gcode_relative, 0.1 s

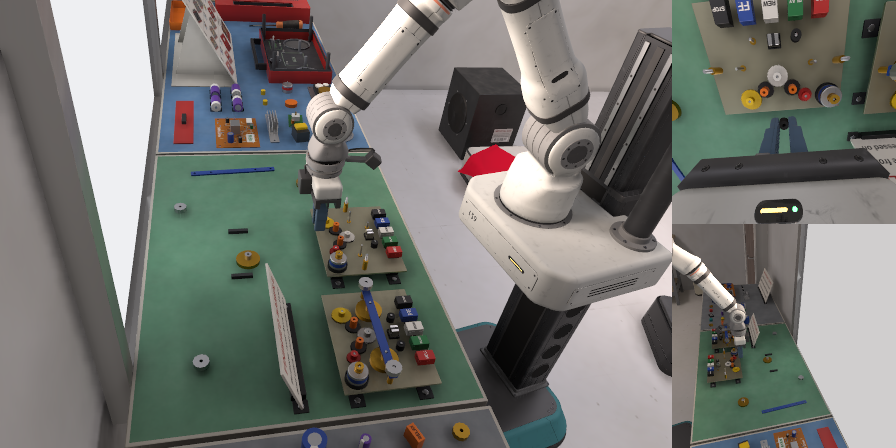R 519 -73 80, 0 0 -100, 18 98 0, 12. Base. Camera 852 659 730, -35 -69 -63, -92 37 10

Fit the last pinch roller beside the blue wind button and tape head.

G91 G1 X-21.5 Y-2.6 Z0.0 A0.0 B0.0 C0.0 S0.0
